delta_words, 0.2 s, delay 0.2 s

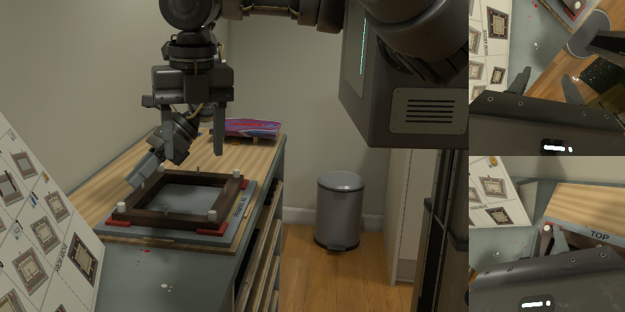R -193 371 951, -66 66 -37, -37 15 92, 25. L -58 236 735, 0 100 0, 97 0 22, 62. Base. Camera 472, 0 32 95, 100 -1 0

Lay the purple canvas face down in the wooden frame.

R right 40 up 40 away 56 tipnear 33 ccw 5 tipright 10 L away 2 tipaway 0
